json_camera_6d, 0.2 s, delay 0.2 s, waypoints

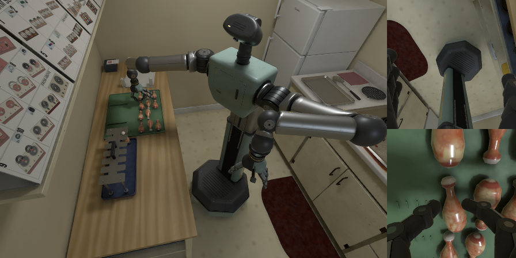R -433 -241 1625, 3 67 74, 96 -22 16, 25, tips 0 -23 145, 23 102 129, 0 21 146, -23 100 131. L 235 203 869, -1 68 74, -94 -25 22, 126, tips 0 76 145, 23 -74 147, 0 -74 147, -23 -74 147. Base. Camera 1106, 1 -68 -74
{"right": {"position": [-0.433, -0.241, 1.625], "rotation": [-0.270, -0.710, 0.651, 0.962, -0.222, 0.156], "gripper": 0.025, "thumb": [0.000, -0.023, 0.145], "index": [0.023, 0.102, 0.129], "middle": [0.000, 0.021, 0.146], "ring": [-0.023, 0.100, 0.131]}, "left": {"position": [0.235, 0.203, 0.869], "rotation": [-0.330, 0.693, -0.641, -0.944, -0.248, 0.217], "gripper": 0.126, "thumb": [0.000, 0.076, 0.145], "index": [0.023, -0.074, 0.147], "middle": [0.000, -0.074, 0.147], "ring": [-0.023, -0.074, 0.147]}, "base": [0.000, 0.000, 0.000]}

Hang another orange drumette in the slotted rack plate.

{"right": {"position": [-0.434, -0.212, 1.657], "rotation": [-0.328, -0.700, 0.635, 0.944, -0.260, 0.201], "gripper": 0.023, "thumb": [0.000, -0.022, 0.145], "index": [0.023, 0.103, 0.129], "middle": [0.000, 0.020, 0.146], "ring": [-0.023, 0.101, 0.131]}, "left": {"position": [0.235, 0.202, 0.869], "rotation": [-0.329, 0.695, -0.639, -0.944, -0.251, 0.213], "gripper": 0.126, "thumb": [0.000, 0.076, 0.145], "index": [0.023, -0.074, 0.147], "middle": [0.000, -0.074, 0.147], "ring": [-0.023, -0.074, 0.147]}, "base": [0.000, 0.000, 0.000]}
